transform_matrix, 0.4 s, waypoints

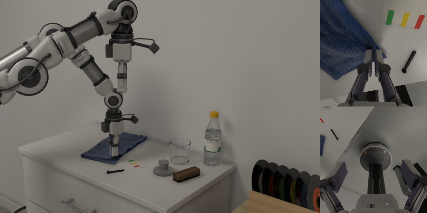R 633 8 384, 0 0 -100, 0 -100 0, 96. L 593 349 43, -1 0 -100, 47 -89 0, 3. Camera 655 -1179 672, 7 96 -28, 100 -7 2
right matrix: 1.000 0.000 -0.003 0.633 0.000 -1.000 -0.002 0.008 -0.003 0.002 -1.000 0.384; gripper: 0.096
left matrix: 0.885 0.465 -0.006 0.593 0.465 -0.885 -0.004 0.349 -0.007 0.000 -1.000 0.043; gripper: 0.003

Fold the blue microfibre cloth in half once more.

right matrix: 1.000 0.000 -0.003 0.633 0.000 -1.000 -0.003 0.008 -0.003 0.003 -1.000 0.384
left matrix: 0.887 0.462 -0.004 0.595 0.462 -0.887 -0.002 0.330 -0.005 -0.001 -1.000 0.048; gripper: 0.030
